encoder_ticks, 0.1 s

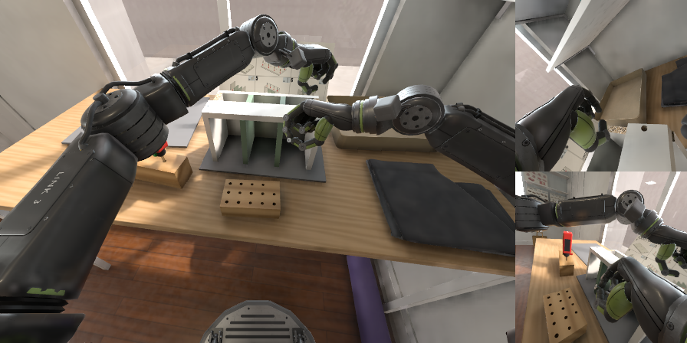R joints 77 59 -64 118 98 -41 24, 444 -72 183, -4 60 -80, 74 55 37, 0, tips 18 37 106, 19 53 108, 6 44 64, -10 42 58, -21 41 52. L joints 96 0 -76 50 105 -43 -20, 623 -171 226, 19 -41 -89, -40 80 -45, 7, tips 18 -31 106, 18 -63 108, 6 -44 74, -9 -40 66, -21 -39 59. Torso joints 284. Base. Head 0 47. Camera 102 -2 452, 68 0 -73, 0 -100 0
2926,2716,1322,3393,3161,1580,2321,0,18,37,106,19,53,108,6,44,64,-10,42,58,-21,41,52,3143,2053,1185,2613,3238,1556,1817,7,18,-31,106,18,-63,108,6,-44,74,-9,-40,66,-21,-39,59,284,0,0,2048,2049,2585

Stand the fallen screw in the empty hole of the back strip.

2905,2758,1341,3394,3131,1664,2451,0,18,40,105,20,49,106,6,44,64,-10,42,57,-21,41,52,3143,2053,1185,2613,3238,1555,1817,7,18,-32,106,18,-62,108,6,-44,74,-10,-40,65,-21,-39,59,284,0,0,2048,2047,2584
